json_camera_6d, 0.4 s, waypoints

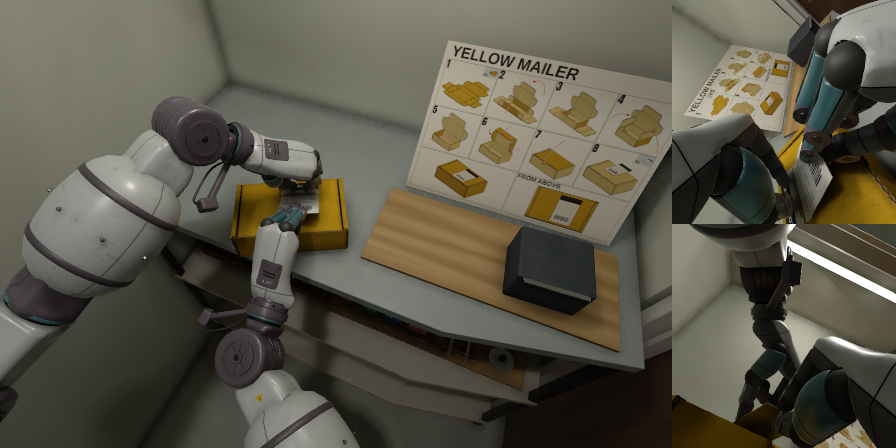R -73 -19 636, 26 -56 79, 16 -78 -61, 0, tips 22 48 153, 25 64 155, 9 56 79. L -73 -76 694, 5 23 97, -99 15 2, 0, tips 19 -44 153, 24 -73 154, 9 -55 93. Base. Camera 1463, -1 -59 -81
{"right": {"position": [-0.073, -0.019, 0.636], "rotation": [-0.953, -0.281, 0.109, 0.159, -0.777, -0.609], "gripper": 0.000, "thumb": [0.022, 0.048, 0.153], "index": [0.025, 0.064, 0.155], "middle": [0.009, 0.056, 0.079]}, "left": {"position": [-0.073, -0.076, 0.694], "rotation": [0.147, 0.961, -0.233, -0.988, 0.155, 0.015], "gripper": 0.000, "thumb": [0.019, -0.044, 0.153], "index": [0.024, -0.073, 0.154], "middle": [0.009, -0.055, 0.093]}, "base": [0.000, 0.000, 0.000]}

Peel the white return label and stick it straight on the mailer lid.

{"right": {"position": [-0.072, -0.019, 0.634], "rotation": [-0.953, -0.281, 0.108, 0.160, -0.776, -0.610], "gripper": 0.000, "thumb": [0.022, 0.046, 0.153], "index": [0.025, 0.065, 0.155], "middle": [0.009, 0.056, 0.080]}, "left": {"position": [-0.072, -0.073, 0.700], "rotation": [0.147, 0.960, -0.238, -0.988, 0.156, 0.020], "gripper": 0.002, "thumb": [0.026, -0.041, 0.155], "index": [0.024, -0.073, 0.154], "middle": [0.008, -0.055, 0.093]}, "base": [0.000, 0.000, 0.000]}
